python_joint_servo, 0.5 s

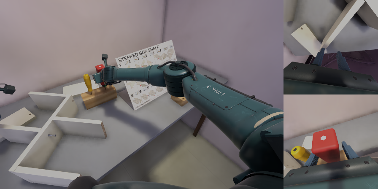R joints 80 7 -104 45 -142 29 67, 763 -54 155, 83 15 -53, 18 -98 0, 70. L joints 98 39 -113 63 -89 81 -72, 587 367 176, 2 22 -97, -99 10 0, 40. Torso joints 400. Base. Head -22 42. Camera 107 -31 575, 69 -28 -67, -37 -93 0
right.servo_j([1.391, 0.128, -1.807, 0.790, -2.476, 0.511, 1.169])
right.gripper.move(0.070)
left.servo_j([1.706, 0.679, -1.967, 1.100, -1.551, 1.409, -1.257])
left.gripper.move(0.040)
torso.move(0.400)
base.move(0.000, 0.000, 0.000)
head.move(-0.382, 0.733)

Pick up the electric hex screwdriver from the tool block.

right.servo_j([1.392, 0.126, -1.806, 0.783, -2.473, 0.508, 1.164])
right.gripper.move(0.030)
